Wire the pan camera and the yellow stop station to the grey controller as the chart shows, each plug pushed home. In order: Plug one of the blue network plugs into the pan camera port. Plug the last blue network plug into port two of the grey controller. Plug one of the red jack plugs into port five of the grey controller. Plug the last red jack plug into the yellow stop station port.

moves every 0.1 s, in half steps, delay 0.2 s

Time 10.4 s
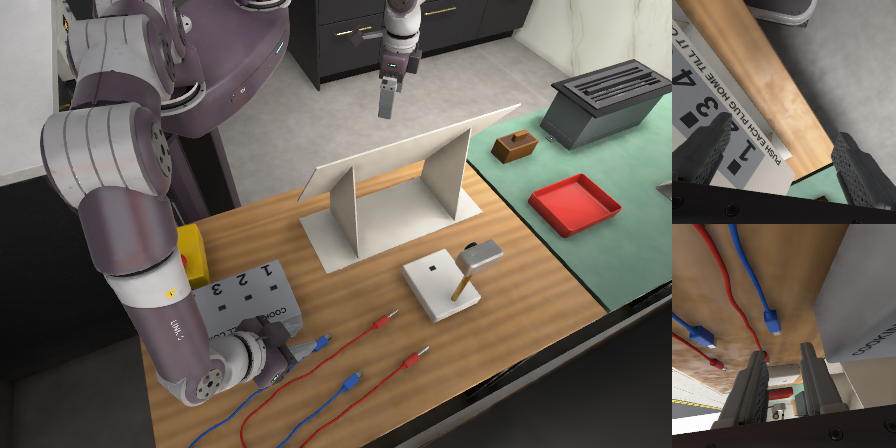C553 R489665308553573543437500578032e448562315 L531630432500600501532499595095e501513453

R525538511508498491500
R521538510508498491500
R515532507504500493500
R509526505501502496500
R502518504
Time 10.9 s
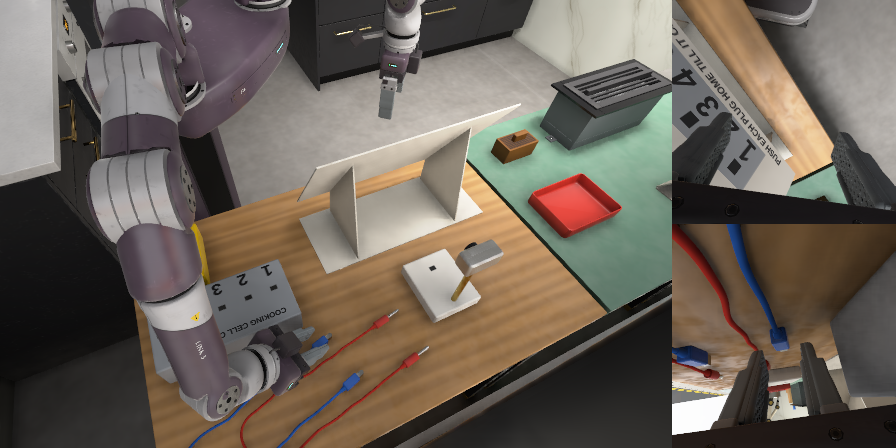C553 R494673310557566549435499576032e450576316 L531630432500600501532499595095e501513453

R499510502
hold
hold
R499500502500500500468
hold
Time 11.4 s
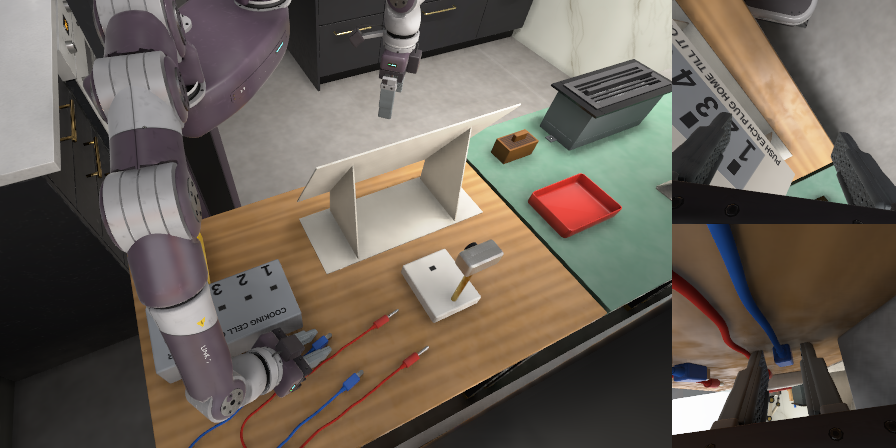C553 R495678310559564549436500577032e450582316 L531630432500600501532500595095e501513453

hold
hold
hold
hold
R500480506
R503458508497498500500
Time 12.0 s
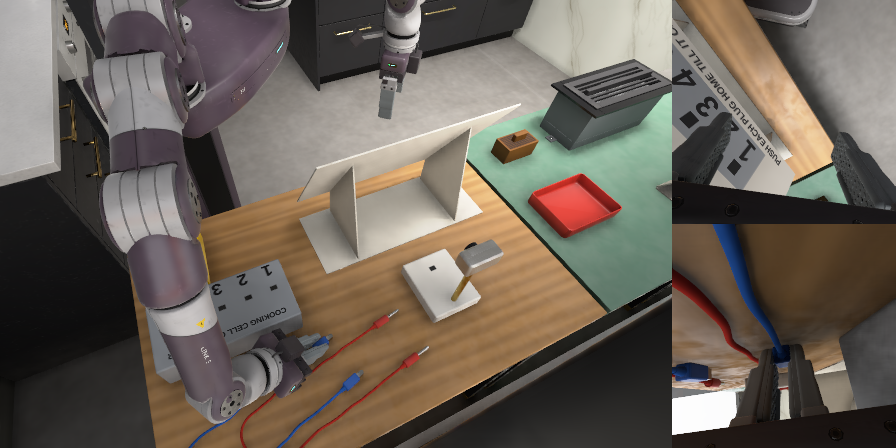C553 R495678310559564549436500577014e450582316 L531630432500600501532499595095e501513453

R508438507485488493500
R508432509475476484500
R512438513464466477500
R518450518458460475500
R527458523457456474500
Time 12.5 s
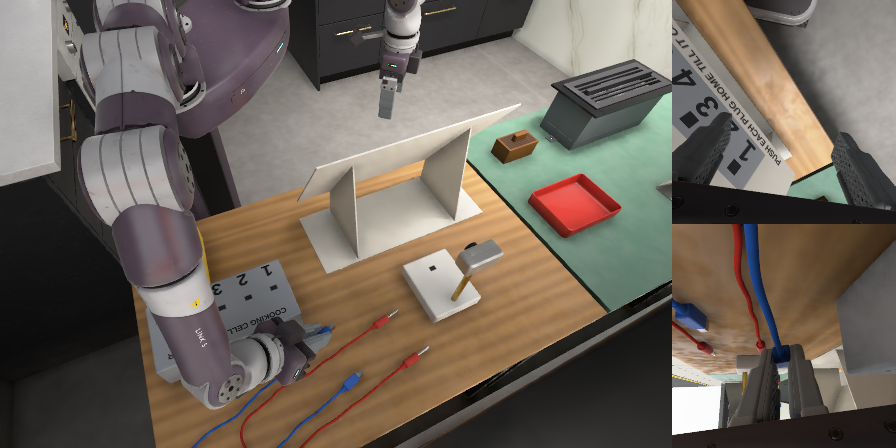C553 R497666312558567547428515568014e451569316 L531630432500600501532499595095e501513453

R532466530457456474500
R534474531458454475500
R537480534458452475500
R537484534458452475500
R537486537461454475500
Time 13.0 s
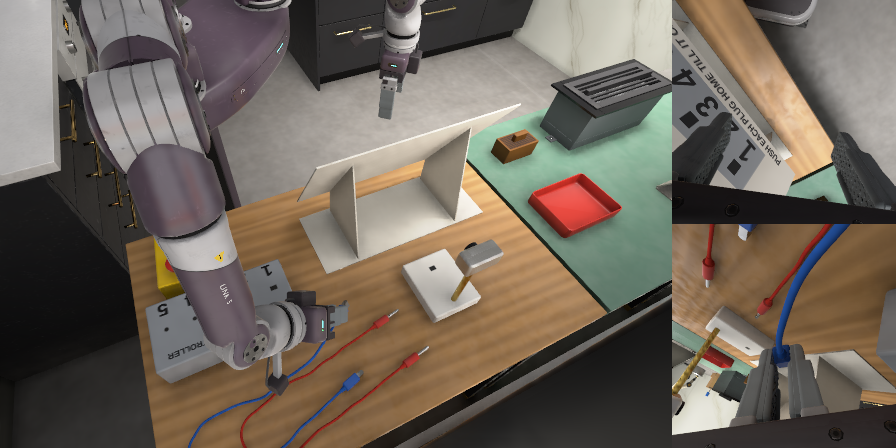C553 R504657317556571543417549527014e458554321 L531630432500600501532499595095e501513453

R538488535461452475500
R540490537458452475500
R540492537458452475500
R538494535461452475500
R538494535461452475500
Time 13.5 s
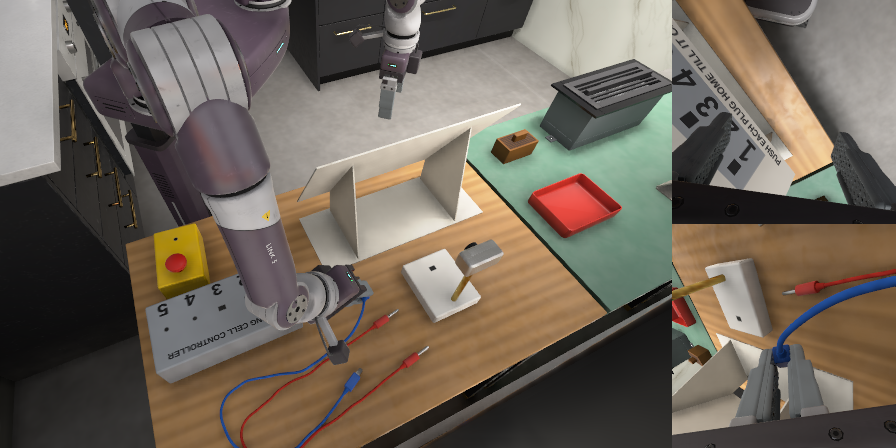C553 R516654327554575539434566464014e467549328 L531630432500600501532499595095e501513453

R541494535461452475500
R540496537458450475500
R540496537460452476500
R540498537461452475500
R540500537461452475500
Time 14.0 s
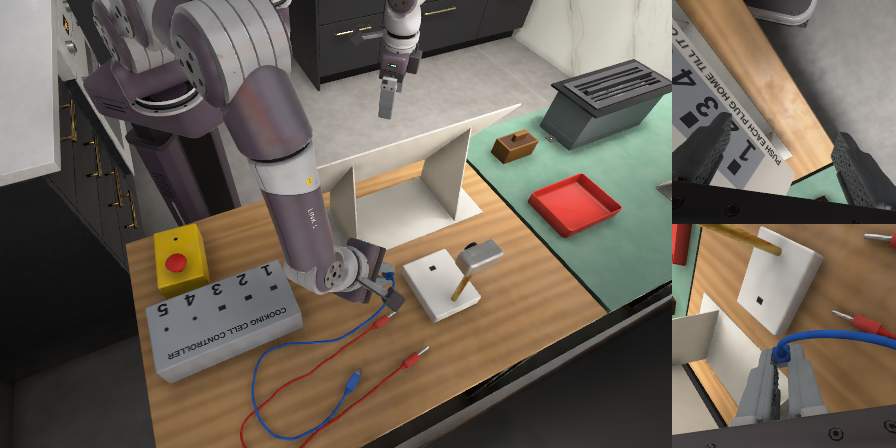C553 R527654337553577535475554420014e476546336 L531630432500600501532499595095e501513453

R538504535460452476500e530504526 Le500502500
R538508533460452476500
R535518530460454476500
R529526528464458477500
R525530524473468482500
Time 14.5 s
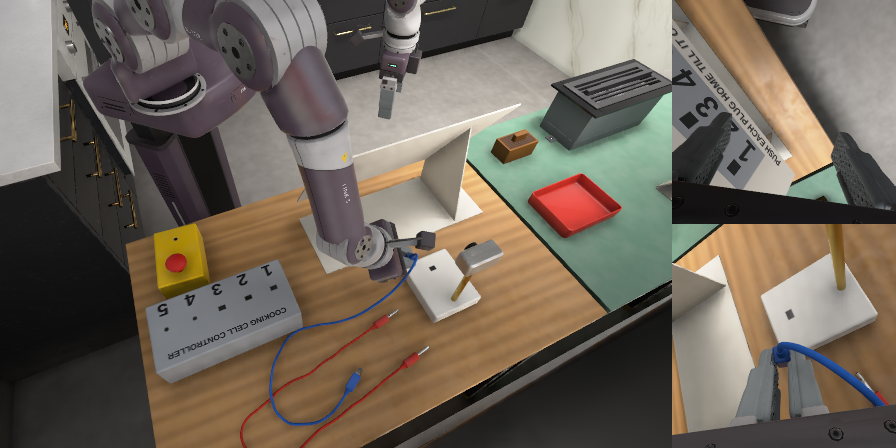C553 R538656345555577532524521405014e483547344 L531630432500600501532499595095e501513453

R518528518481478489500
R509518511490488494500
hold
hold
hold
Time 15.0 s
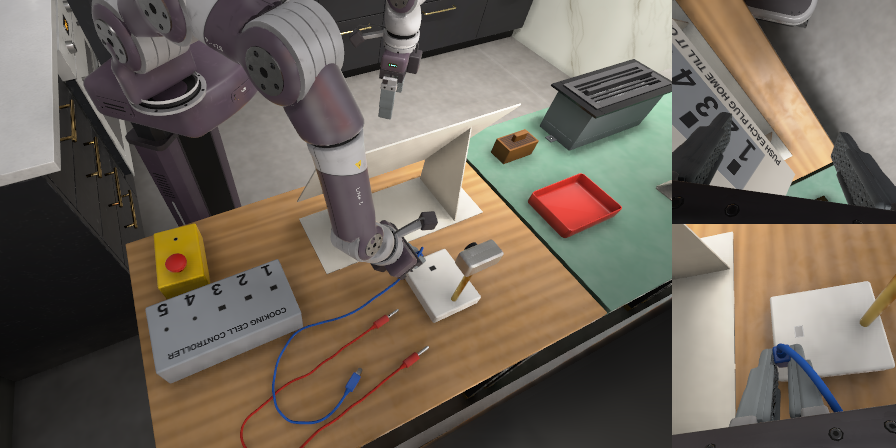C553 R543662350557577530546500411014e488554348 L531630432500600501532499595095e501513453

hold
hold
R500496503
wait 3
R504498511
R509498523
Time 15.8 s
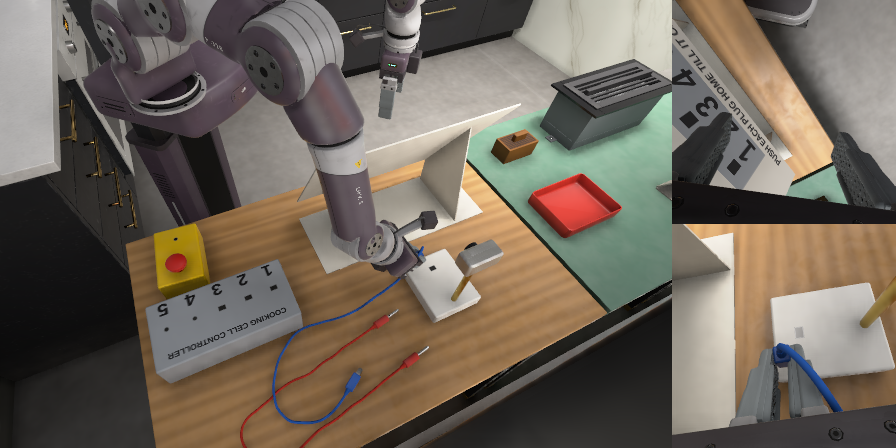C553 R543662350557577530546500411014e488554348 L531630432500600501532500595095e501513453

R511496528
R509496526
R506498518
L499498502
hold
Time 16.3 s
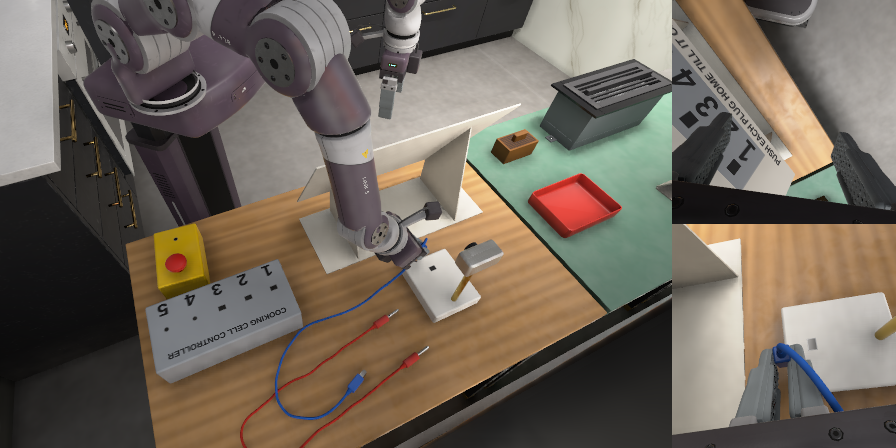C553 R546662355557577530546500411014e490554351 L531630432500600501532500595095e501513453

hold
hold
hold
R511500493500502500500
R523502483498504499500
R528506477498504499500
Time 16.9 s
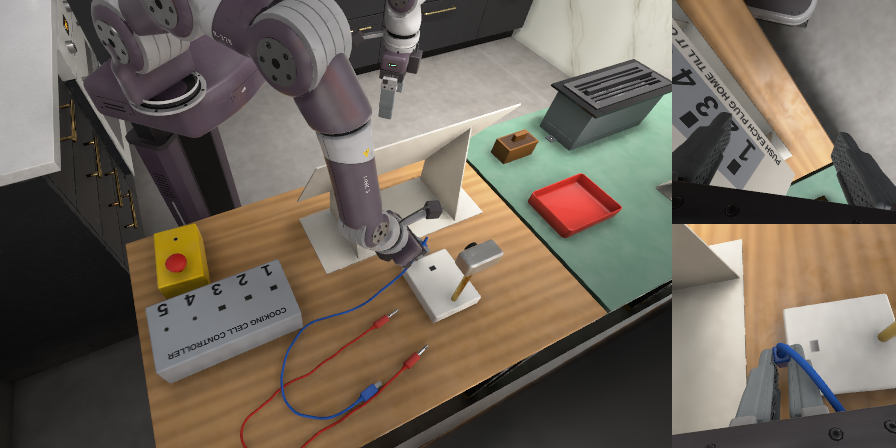C553 R546662355557577530546500411014e490554352 L531630432500600501532500595095e501513453

R528508477498506499500
R520512486
R512512492
hold
R500500500
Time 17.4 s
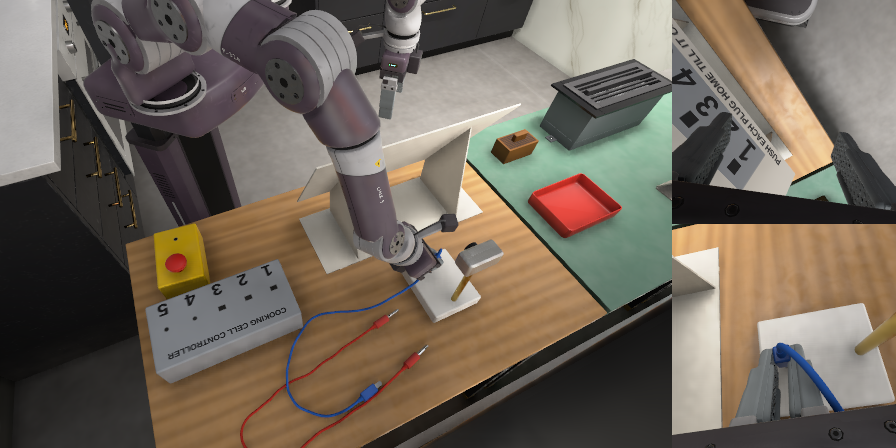C553 R553664350558577527543500410014e492558351 L531630432500600501532500595095e501513453

hold
hold
R499502502
R497508503
R500514503500500500500
R500516503
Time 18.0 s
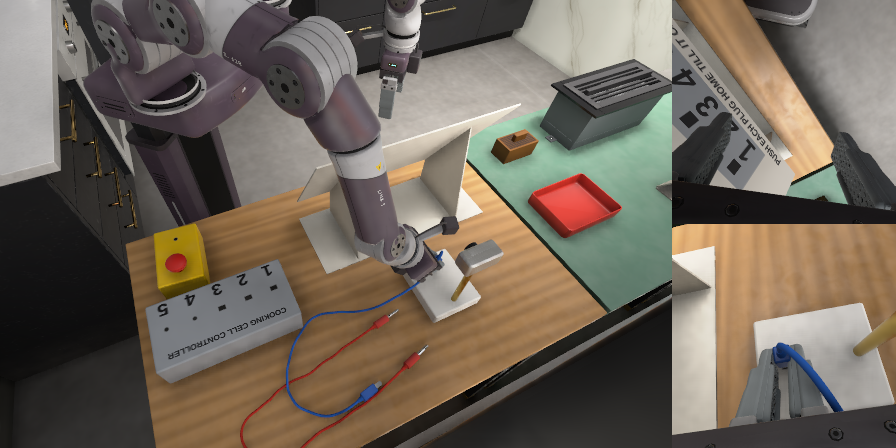C553 R553666350558577527543499410014e492560351 L531630432500600501532500595095e501513453

R500512503
R500512503
R500514503
R500516503
hold
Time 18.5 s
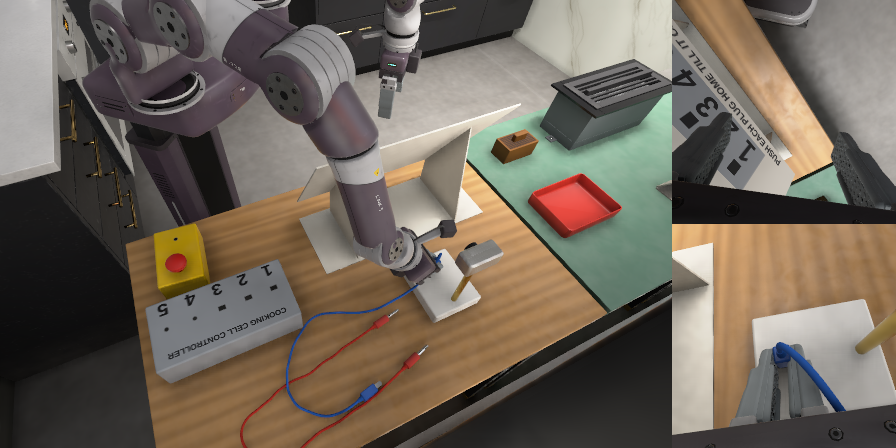C553 R553668350559576527543499410014e492563350 L531630432500600501532500595095e501514453

R500510503
R500512503
hold
hold
hold
R502500501
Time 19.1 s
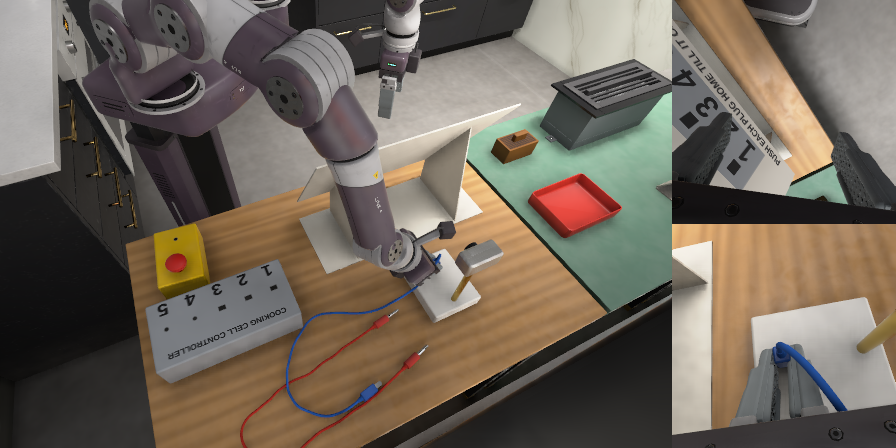C553 R553669350559576528543499410014e492564350 L531630432500600500532500595095e501514453

R500500503499500502518
R500500503499500502500
hold
hold
hold
hold
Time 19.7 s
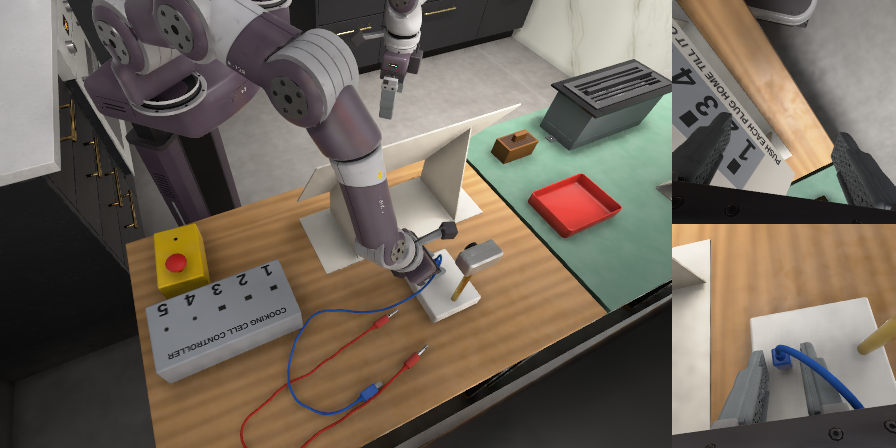C553 R554669350558577527543500410032e492563351 L531630432500600501532500595095e501513453

hold
R487482497
R472462489502502501500
R461442485509510505500
R455430482518520510500
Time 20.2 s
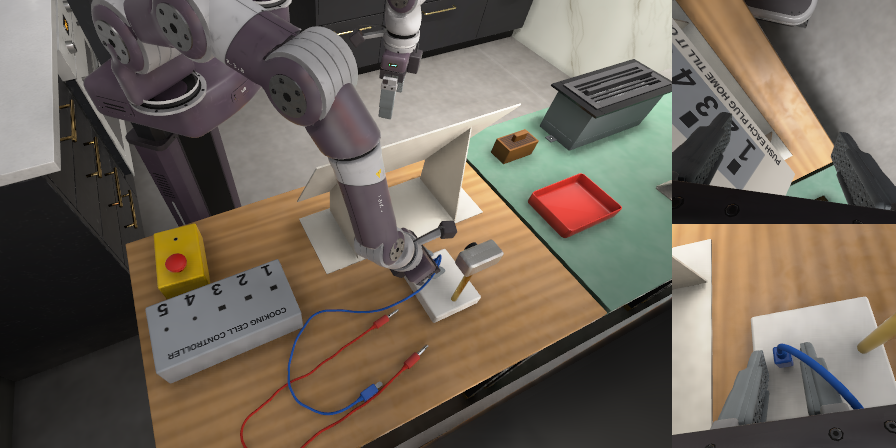C553 R553669350558577527543500410032e492562350 L531630432500600501532500595095e501513453

R462432486527530518500
R471442491534536521500
R475450486537542524500
R474460478538544527500
R469470468538546527500
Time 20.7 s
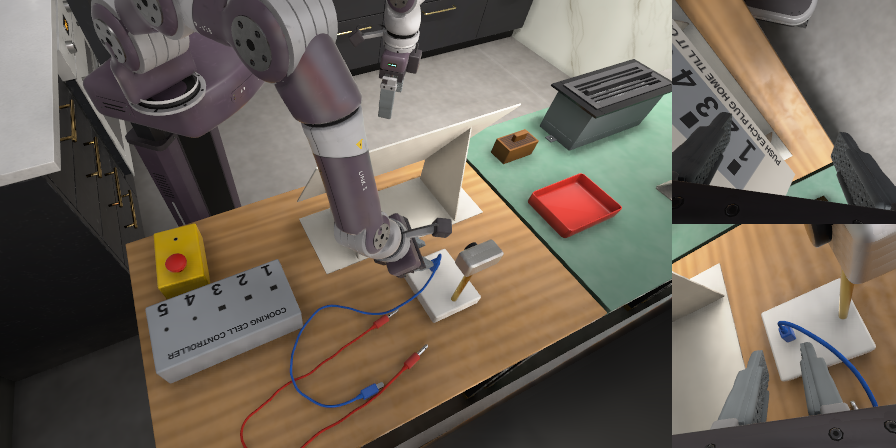C553 R543652345556578529522520405032e486545347 L531630432500600501532500595095e501513453

R466480460535546524500
R465486457533546523500
R465490457535546524500
R467492456535546524500
R467494456533546523500
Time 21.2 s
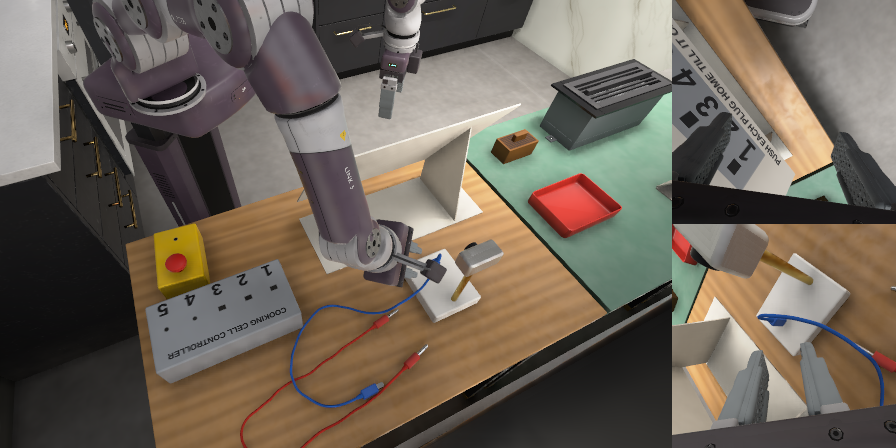C553 R537645337552579532480548414032e480540341 L531630432500600501532500595095e501513453

R468494457533546523500
R467494456532546524500
R467496456532546524500
R468498457533548523500
R468498457533546523500
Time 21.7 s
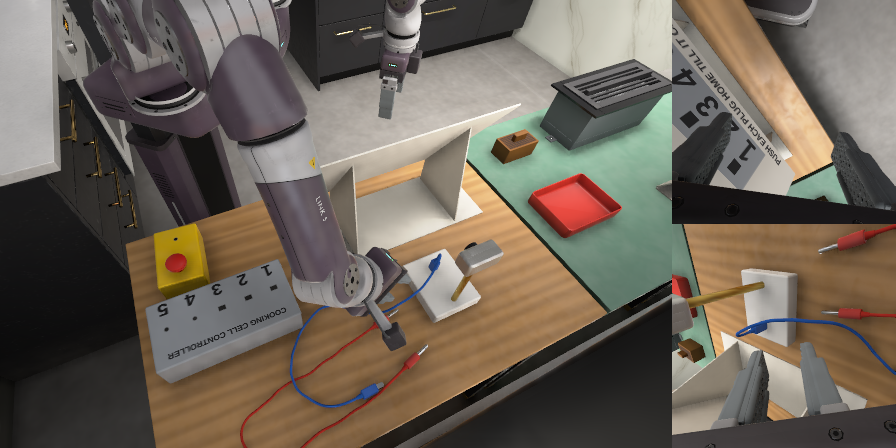C553 R527643324550579536435561455032e473541333 L531630432500600501532500595095e501513453

R467498456533546523500
R468496457532546524500
R468496457533546526500
R468496457535546524500
R468498457535544524500
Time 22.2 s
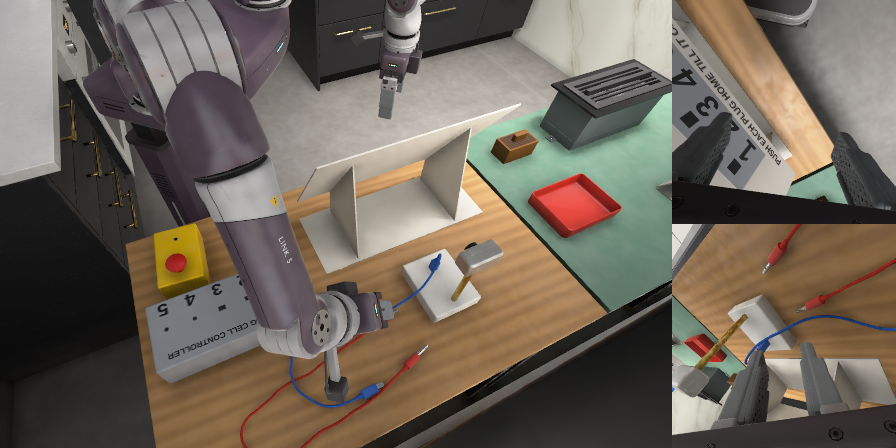C553 R519643311549578539414551506032e466546327 L531630432500600501532500595095e501513453

R468498457535546524500
R468498457535546524500
R468496457533544523500
R470496458531540522500
R473496461523532517500
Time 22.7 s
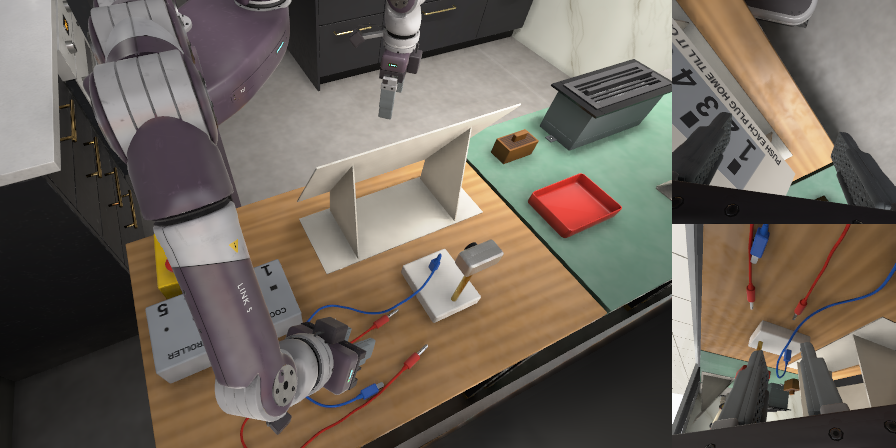C553 R511643299550575543419522555032e460554320 L531630432500600501532500595095e501513453

R475498465515522510500
R484498481507512504500
hold
R500498503
hold
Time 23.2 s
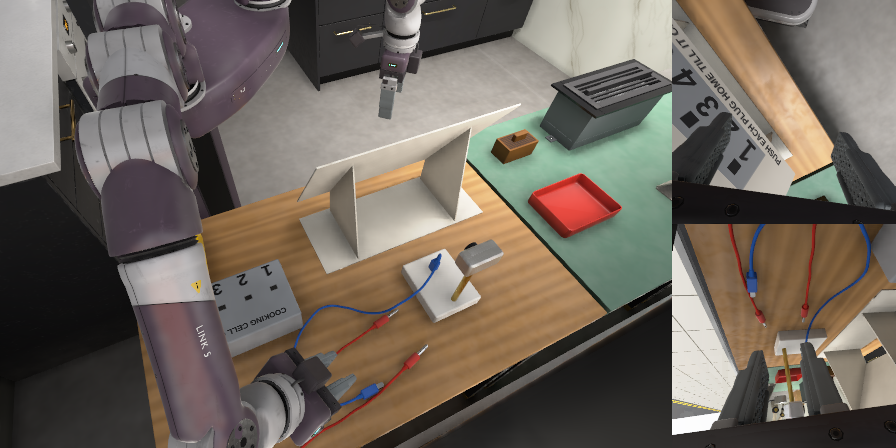C553 R504643289552573545434500575032e454562317 L531630432500600501532499595095e501513453

hold
R499506502e500512500 L499508502e498510499
R499520502e500526500 L499522502e501524498
R499536504e500540500 L497538503e503538497
R499548504e501552498 L497550503e505548497
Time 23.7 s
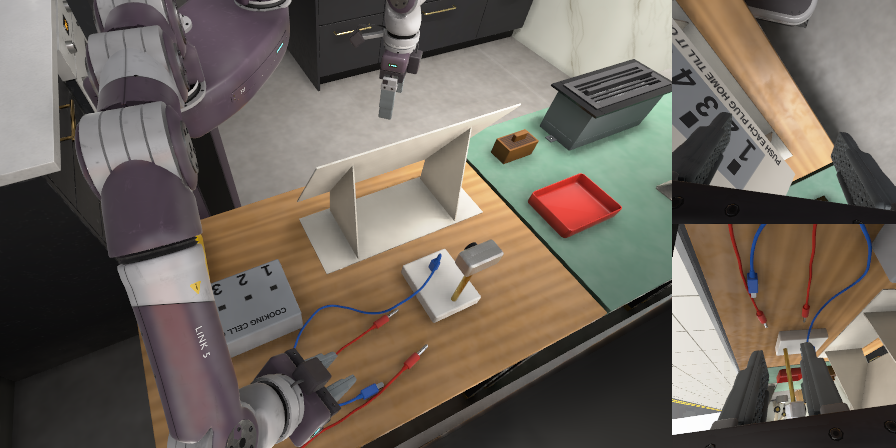C553 R504643289552573545435500576032e454563317 L531631432500600501532499595095e501514453

R499552504e501554498 L500552503e505552497
R499538502e500542500 L500538503e501540498
R499530502e500536500 L497532503e500534500
R497530503e500536500 L497532503e501534498
R499530504e502536501 L499532502e501534498
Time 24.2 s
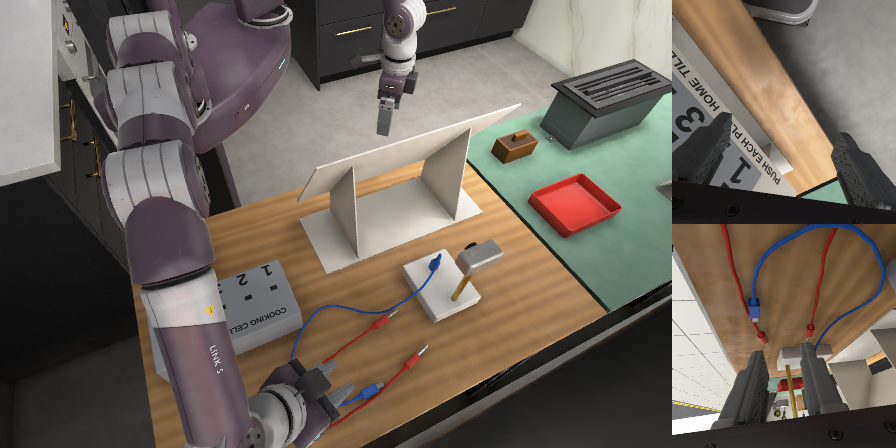C553 R504655289552573545435500576032e454574317 L531642432500600501532499595095e502525453

R500534503e502540501 L500534503e500538500
R499530502e502536501 L497532503e496538502
R497518503e500524500 L499520502e495526503
hold
hold
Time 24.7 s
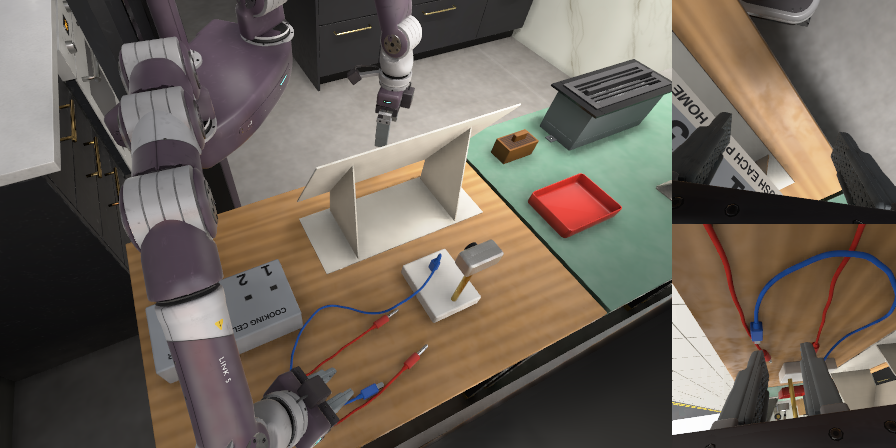C553 R504664289552573545435500576032e454584317 L531652432500600501532499595095e501535453

hold
hold
hold
R509500502501506498503
R521504503503512497496
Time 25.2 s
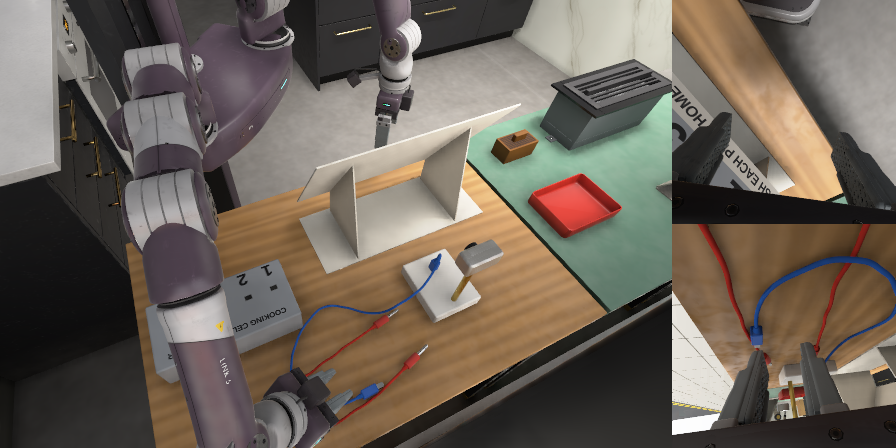C553 R504665289552573545435500576032e454585317 L531653432500600501532500595095e501536453

R533508505504518493500
R541510504505522491497
R544512504505524491500
R543514502505524491500
R533520502504518493500
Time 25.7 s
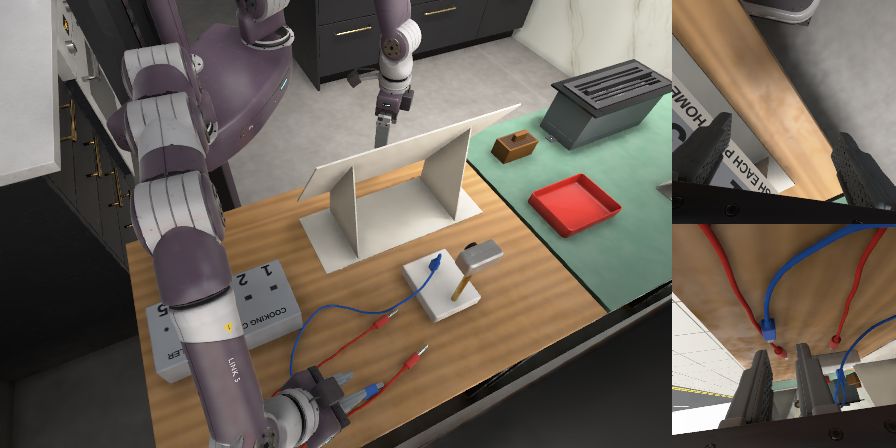C553 R511667289560569540444500583025e456586317 L531653432500600501532499595095e501536453

R519524503502512494500
R509522502
R500520503
R499516502
R497514503
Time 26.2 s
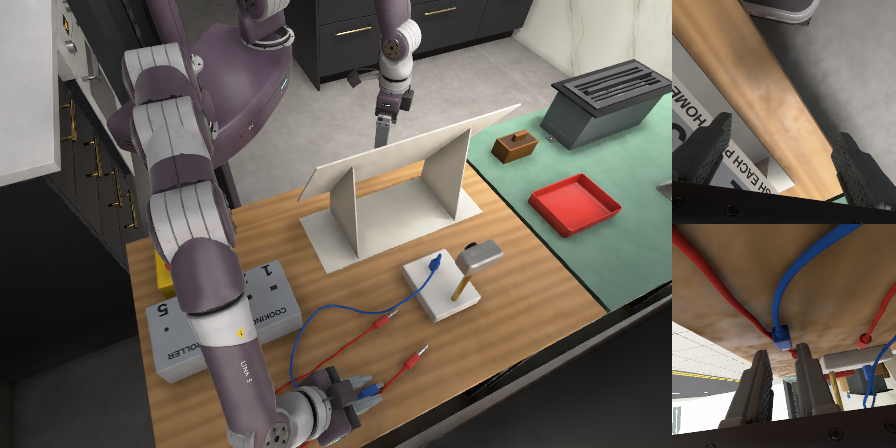C553 R518673289568564534456499590025e458591318 L531653432500600501532499595095e501536453

R496506507
R494500513
R493498518
R492498519
R492498519
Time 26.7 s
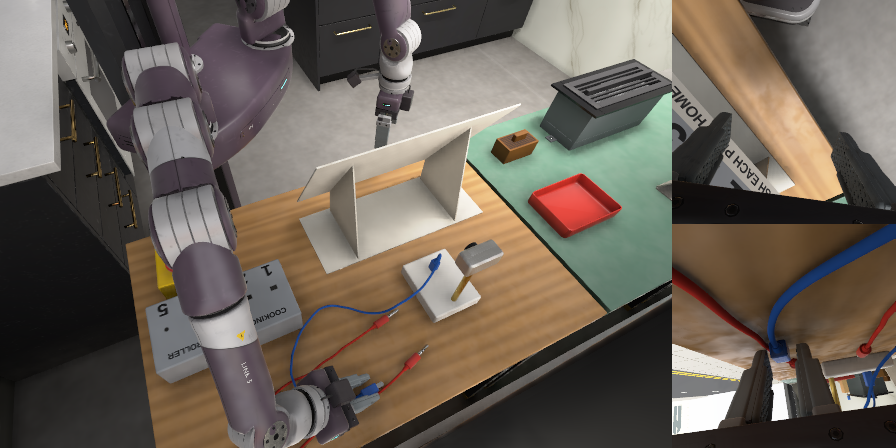C553 R518676291569564534456500590025e458592318 L531653432500600501532499595095e501536453

R493498515
R494502510
R496506507
hold
hold
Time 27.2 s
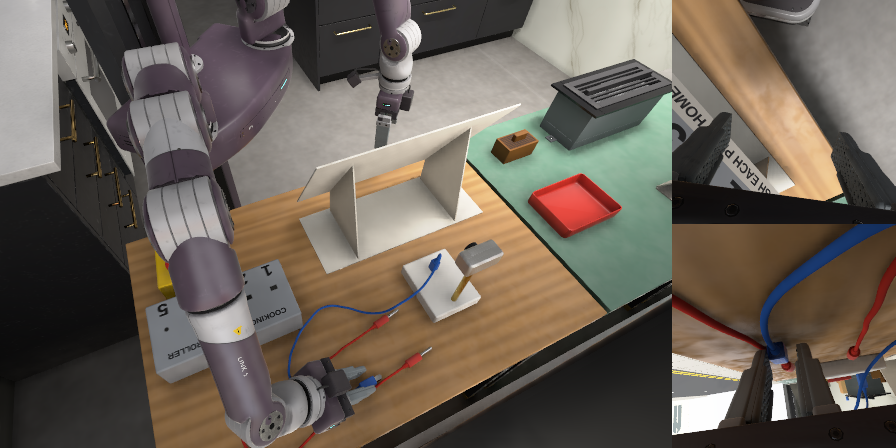C553 R516676294569564533456500590025e457589318 L531653432500600501532499595095e501536453

R498504506502500501475
hold
hold
hold
hold
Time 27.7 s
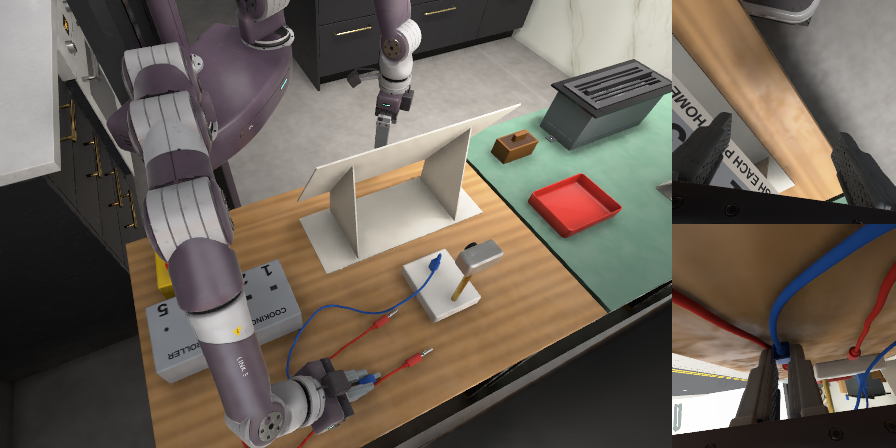C553 R516676293569564533456501590014e457589318 L531653432500600501532499595095e501536453

hold
R493484508
R491460511499496502500
R491436508485484495500
R487426510472470489500
R477432515462460483500
R469444518456454481500
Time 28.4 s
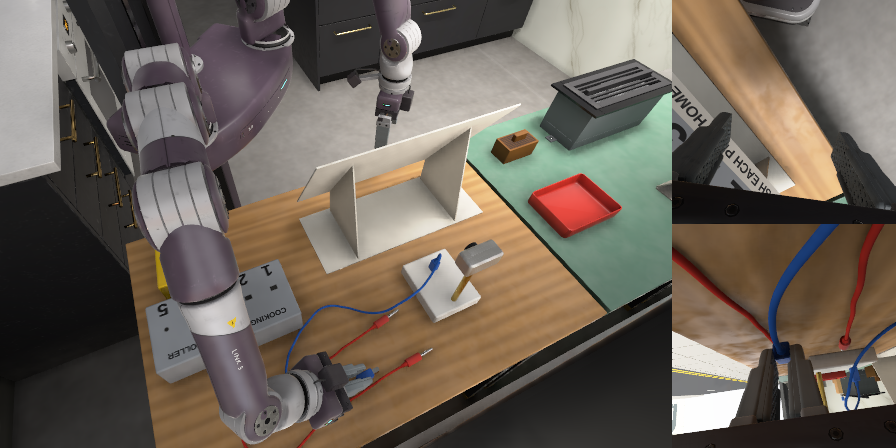C553 R515670295568565533452505588014e457581318 L531653432500600501532499595095e501536453

R459454523453450481500
R454460526453448481500
R450466528454448479500
R450470528454450479500
R447474528456450481500
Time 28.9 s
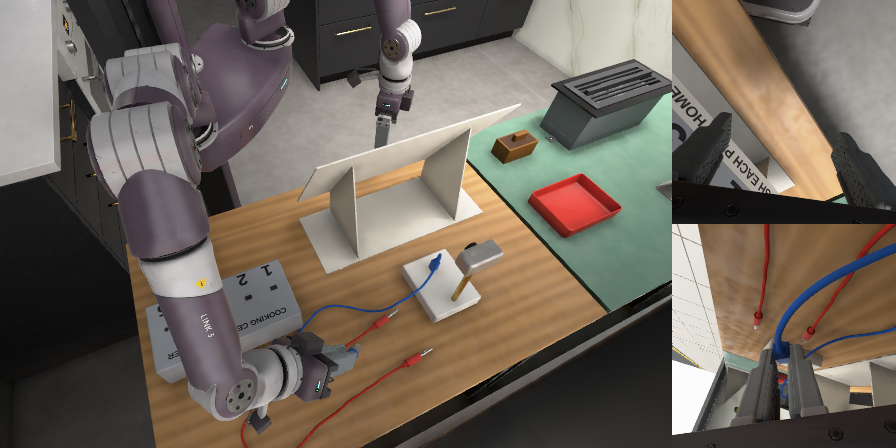C553 R506656299565568534427544553014e452564322 L531653432500600501532499595095e501536453

R446476530456448481500
R444480531454448479500
R444480531454448479500
R444482531456446478500
R444484531457446479500
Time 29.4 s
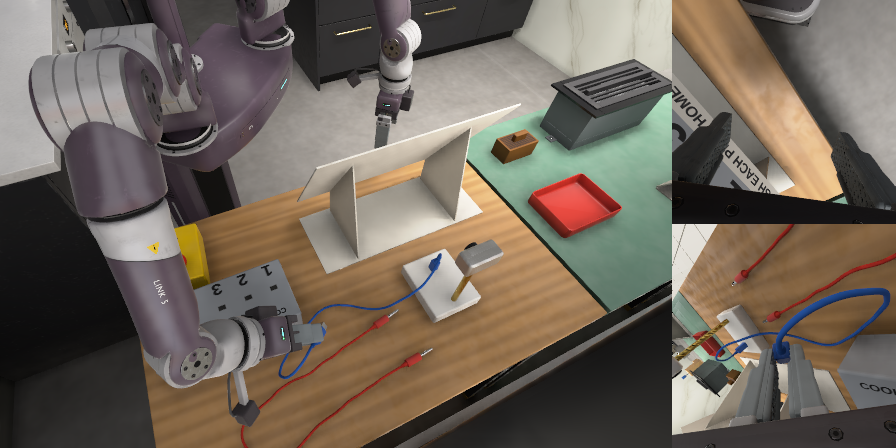C553 R492650306562571534426567494014e445553325 L531653432500600501532499595095e501536453

R444484531457448479500
R444484531454448479500
R444486531454446479500
R444486531457448479500
R443488530457448479500
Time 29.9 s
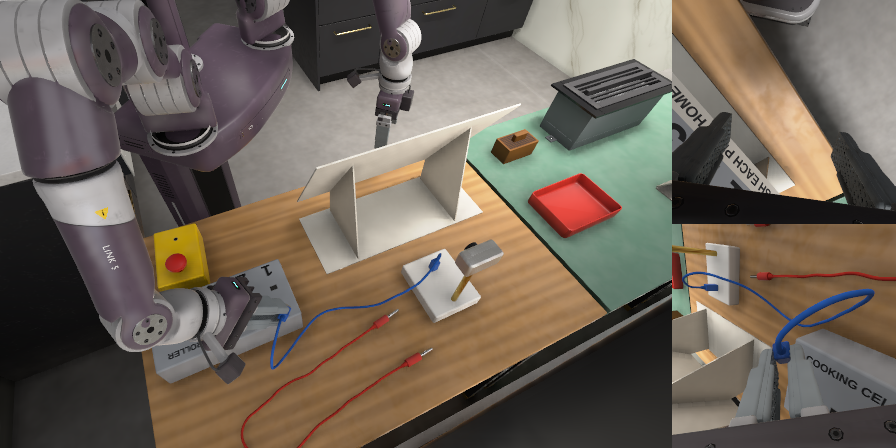C553 R478647314559574532456563437014e437545330 L531653432500600501532499595095e501536453

R443492530457448479500
R444494528457448479500
R446498530457448482500
R448510530457448482500
R454520526462452483500
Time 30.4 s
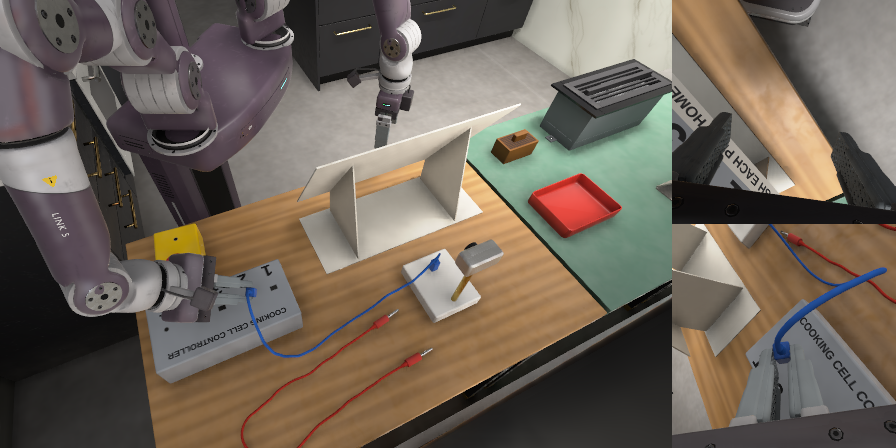C553 R463645321558575530504535406014e428540335 L531653432500600501532499595095e501536453

R462528520469464487500
R471532515478476492500
R484520510488486495500
hold
hold
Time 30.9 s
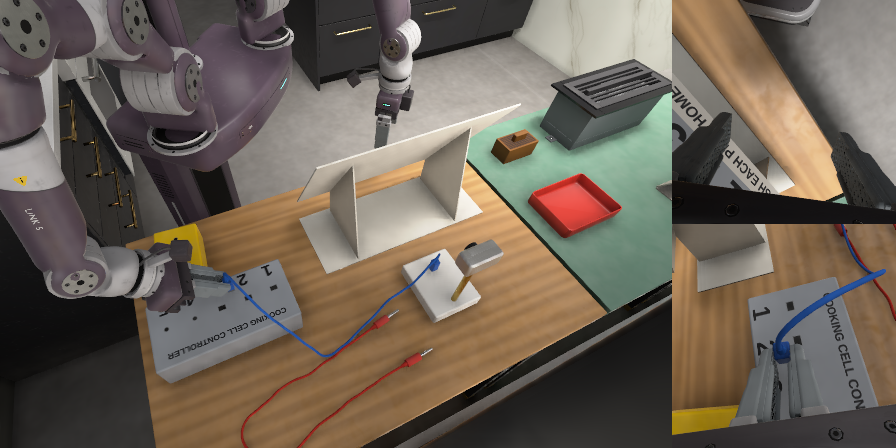C553 R452651327558577528541503409014e421542335 L531653432500600501532499595095e501536453

R500498503
R502498501
R513500500
R525502498499502502500
R532504496
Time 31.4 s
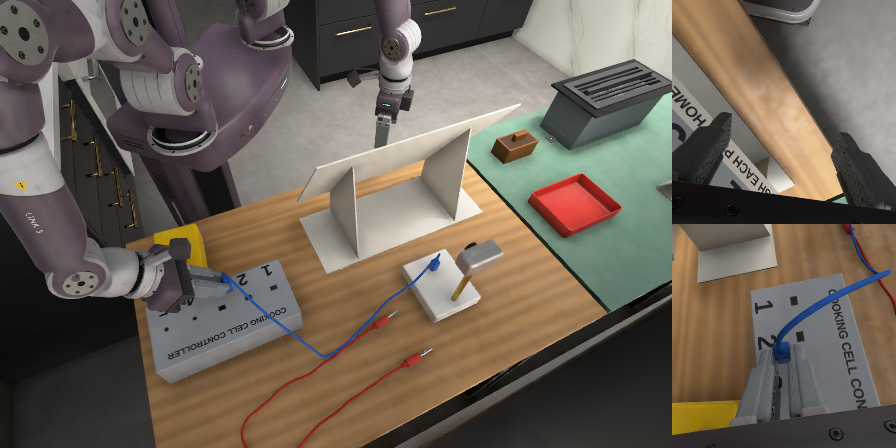C553 R451651327557577528543501410014e420542335 L531653432500600501532499595095e501536453

R531506498
R523510498
R513512500
R504506501498500499500
hold
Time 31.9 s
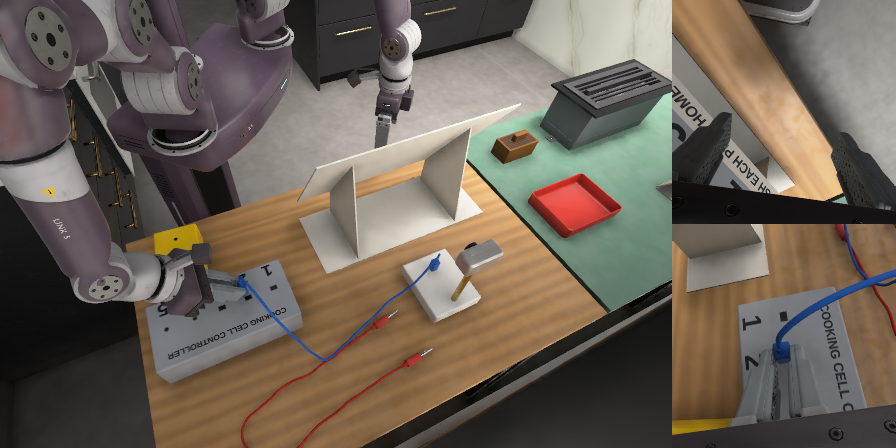C553 R459654326557578527543501410014e426544334 L531653432500600501532499595095e501536453

R499498502
hold
hold
R497504503
R497510503
R500514503
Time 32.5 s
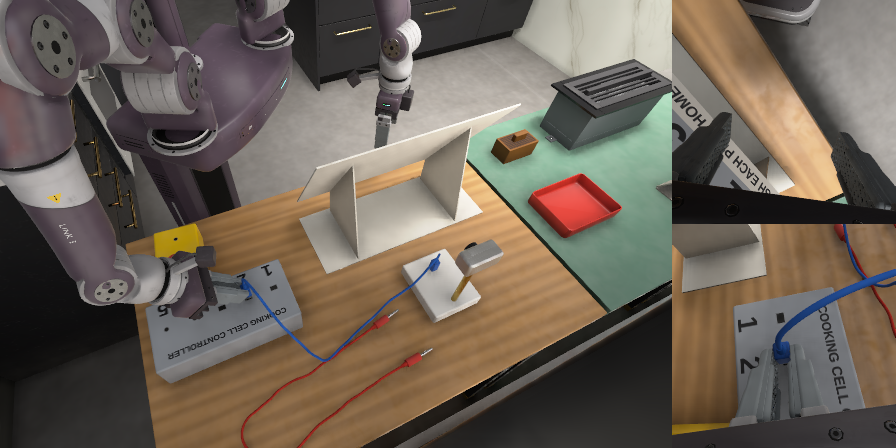C553 R459655326557578527543500410014e426545333 L531653432500600501532499595095e501536453

R499514504
R499514504
R500512503
R500510503
R500508503
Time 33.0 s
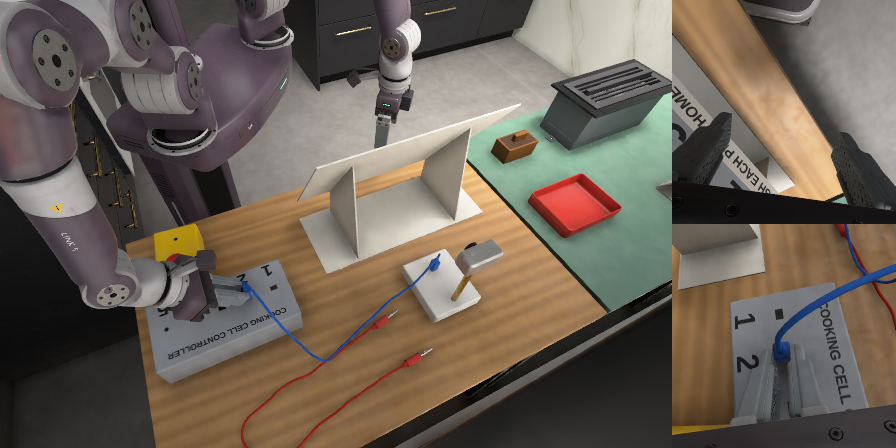C553 R459657326558577527542500409014e425547331 L531653432500600501532500595095e501536453

R500508503
hold
R500508503
R500510503
hold
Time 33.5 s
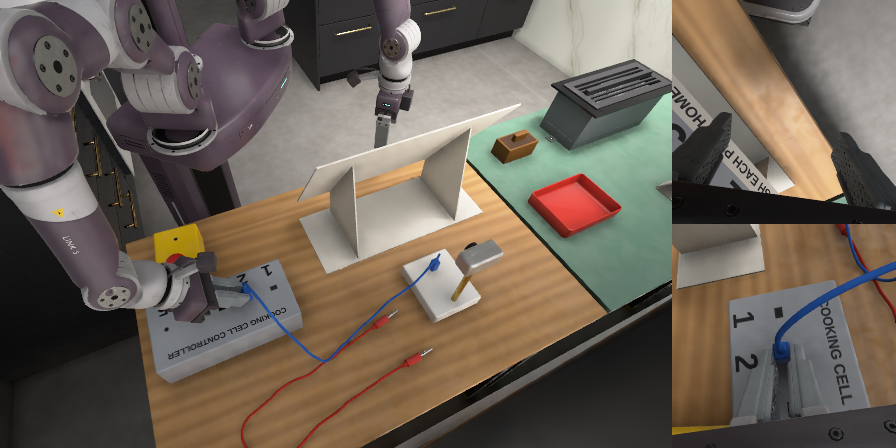C553 R459658326558577527543500410014e425548331 L531653432500600501532500595095e501536453

hold
R500496503499500502500
R500494503499500504518
hold
R499494504500500500500
L499498504
hold
